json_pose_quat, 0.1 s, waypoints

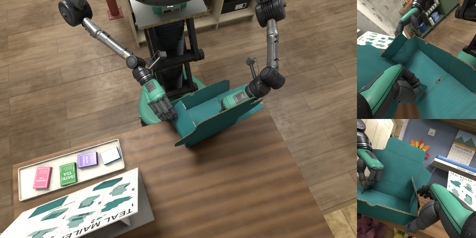R 384 -116 871, 57 35 -74, 80 -4 60, 91, tips 15 -6 124, 20 101 125, 4 99 125, -13 100 122, -28 99 105. L 448 98 843, 7 -1 -100, 1 100 -1, 0, tips 19 -40 123, 22 -53 126, 4 -48 123, -11 -43 119, -24 -48 109. Base. Camera 700 -198 1598, -35 12 -93, 31 95 1
{"right": {"position": [0.384, -0.116, 0.871], "rotation": [0.100, 0.632, 0.687, 0.344], "gripper": 0.091, "thumb": [0.015, -0.006, 0.124], "index": [0.020, 0.101, 0.125], "middle": [0.004, 0.099, 0.125], "ring": [-0.013, 0.100, 0.122], "little": [-0.028, 0.099, 0.105]}, "left": {"position": [0.448, 0.098, 0.843], "rotation": [0.035, 0.007, 0.999, -0.006], "gripper": 0.000, "thumb": [0.019, -0.040, 0.123], "index": [0.022, -0.053, 0.126], "middle": [0.004, -0.048, 0.123], "ring": [-0.011, -0.043, 0.119], "little": [-0.024, -0.048, 0.109]}, "base": [0.000, 0.000, 0.000]}

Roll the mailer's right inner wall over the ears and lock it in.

{"right": {"position": [0.384, -0.113, 0.870], "rotation": [0.098, 0.624, 0.697, 0.340], "gripper": 0.089, "thumb": [0.015, -0.005, 0.125], "index": [0.024, 0.097, 0.126], "middle": [0.004, 0.100, 0.125], "ring": [-0.013, 0.099, 0.122]}, "left": {"position": [0.447, 0.099, 0.834], "rotation": [0.026, 0.002, 1.000, -0.004], "thumb": [0.019, -0.070, 0.107], "index": [0.019, -0.032, 0.116], "middle": [0.005, -0.043, 0.120], "ring": [-0.011, -0.044, 0.120], "little": [-0.026, -0.048, 0.109]}}
